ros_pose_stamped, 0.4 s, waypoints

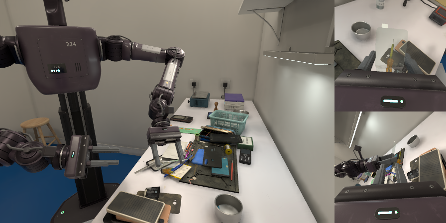R 549 80 927, 30 94 -14, 65 -31 -70, 24. L 584 242 874, 79 -19 -59, -15 -98 12, 72. Camera 1027 4 1214, -84 44 -32, 48 88 -3
right_pose: {position: {x: 0.5487, y: 0.0797, z: 0.9272}, orientation: {x: -0.732, y: -0.179, z: -0.342, w: 0.561}}
right_gripper: {position: 0.0239}
left_pose: {position: {x: 0.5843, y: 0.2421, z: 0.8738}, orientation: {x: 0.890, y: -0.041, z: 0.446, w: 0.087}}
left_gripper: {position: 0.0718}

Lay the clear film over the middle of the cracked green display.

right_pose: {position: {x: 0.5486, y: 0.0795, z: 0.9272}, orientation: {x: -0.732, y: -0.179, z: -0.342, w: 0.561}}
left_pose: {position: {x: 0.5750, y: 0.2357, z: 0.8884}, orientation: {x: 0.832, y: -0.097, z: 0.529, w: 0.134}}
left_gripper: {position: 0.0697}
